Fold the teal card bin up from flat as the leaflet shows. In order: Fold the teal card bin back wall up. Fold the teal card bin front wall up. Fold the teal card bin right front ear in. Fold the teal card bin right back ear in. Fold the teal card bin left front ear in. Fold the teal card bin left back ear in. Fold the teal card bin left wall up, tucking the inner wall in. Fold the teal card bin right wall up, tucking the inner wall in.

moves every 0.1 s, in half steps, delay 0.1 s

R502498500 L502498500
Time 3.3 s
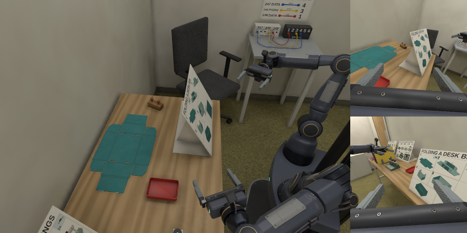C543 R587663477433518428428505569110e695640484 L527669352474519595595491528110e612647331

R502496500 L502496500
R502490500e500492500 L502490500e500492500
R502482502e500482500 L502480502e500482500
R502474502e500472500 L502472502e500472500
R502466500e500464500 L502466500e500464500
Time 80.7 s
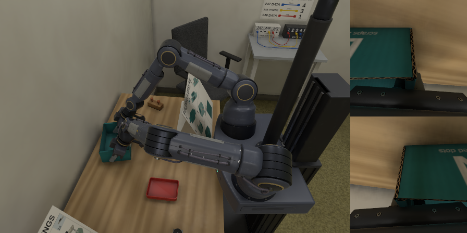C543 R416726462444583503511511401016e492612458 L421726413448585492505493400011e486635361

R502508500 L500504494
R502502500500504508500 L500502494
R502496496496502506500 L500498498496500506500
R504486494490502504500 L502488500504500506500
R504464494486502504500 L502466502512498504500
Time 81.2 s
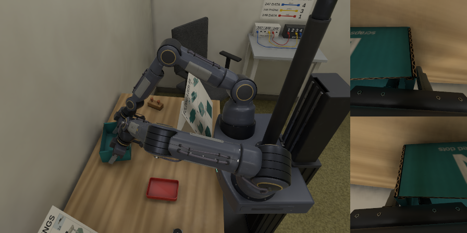C543 R416725462443582502510509401032e494611461 L421725413447584490505492400032e486634361

R504440498482500504500 L502442502516496504500e502464464
R512430500480500500500 L510430500520496502500e502458456
R520432506478500498500 L520432498522496502500e506452450
R520442506472500498500 L522440496528496502500e508456444
R516452512466500498500 L518450494534496504500e508466436
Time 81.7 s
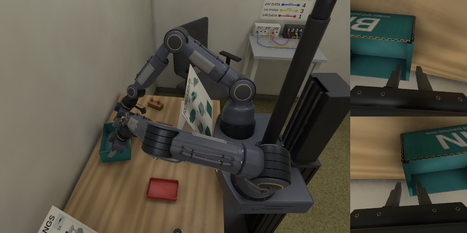C543 R419711462443582489509493401032e502602472 L423712413445584501508507401032e487624352

R514458516462500496500e536506574 L514458486538498504500
R510460520462498496500e532512564 L514460480538500504500
R508460524460498498500e530518560 L514460472538500504500
R508462526462500498500e524522552 L516464472538500502500
R508462530462500496500 L514464468538500502500
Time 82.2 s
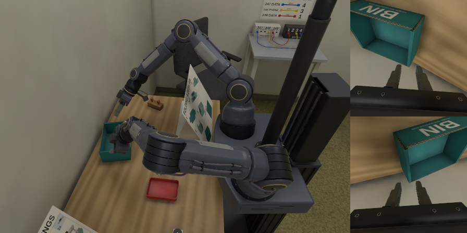C543 R422699468445574460508458410032e513603493 L427699409442576530509542410032e492615328

R508464528462500496500 L514464468538500504500
R508464528460500498500 L512464470540500504500
R508468526464500498500 L512466472536502504500
R506478520478500498500 L508478480522502502500
L504492494508500502500
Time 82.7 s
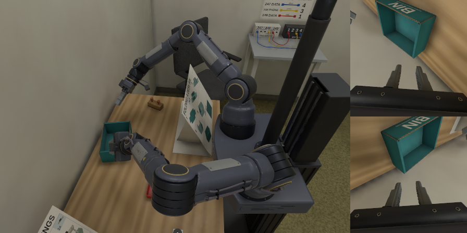C543 R423690476447558438506430429032e517609501 L430690401440560553507570429032e498620307

R500500500498500500500
R502500498
R502498498 L502500498
hold
hold
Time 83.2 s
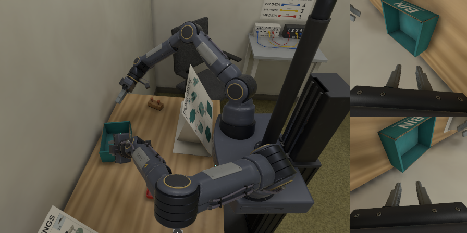C543 R423689476448557437506429430032e517610501 L430690401440559553507571430032e498622306

hold
hold
hold
hold
hold
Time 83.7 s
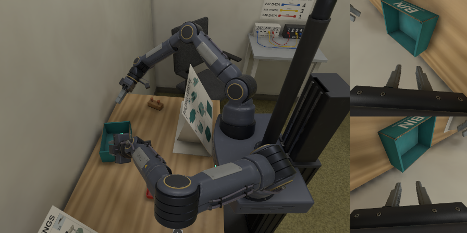C543 R423689476448557437506429430032e517610501 L430690401440559554507571430032e498622306

hold
hold
hold
hold
hold
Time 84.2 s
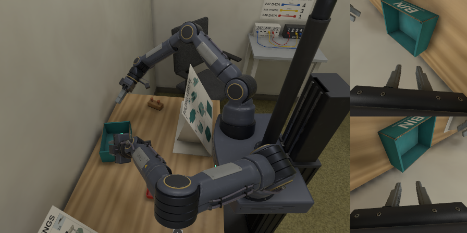C543 R423689476448557437506429430032e517610501 L430690401440559554507571430032e498622306

done
